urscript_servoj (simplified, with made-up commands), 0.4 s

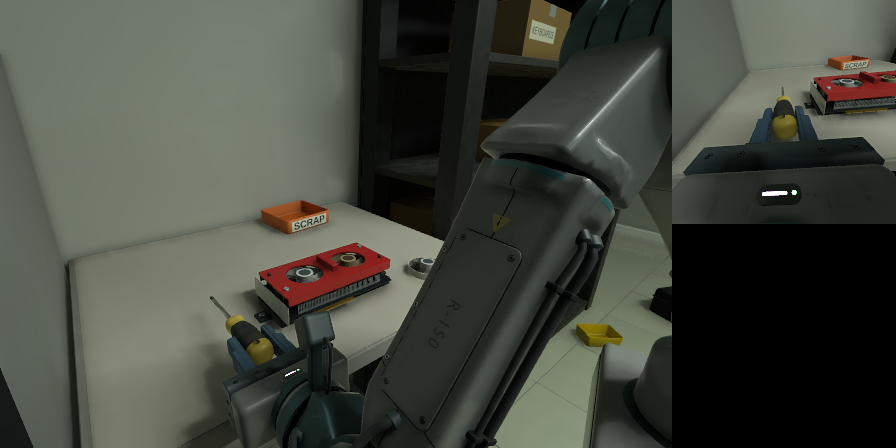R joints -54 40 8 110 -101 82 -32, 517 353 54, 95 -29 -11, -29 -96 1, 31. Torso joints 341. Base. Camera 229 559 332, 58 -74 -35, -78 -62 0
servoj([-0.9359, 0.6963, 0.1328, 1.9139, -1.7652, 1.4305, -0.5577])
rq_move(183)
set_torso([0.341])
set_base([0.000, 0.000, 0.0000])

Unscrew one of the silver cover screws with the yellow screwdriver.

servoj([-0.8402, 0.5474, 0.2147, 1.7794, -1.4658, 1.3780, -0.8624])
rq_move(254)
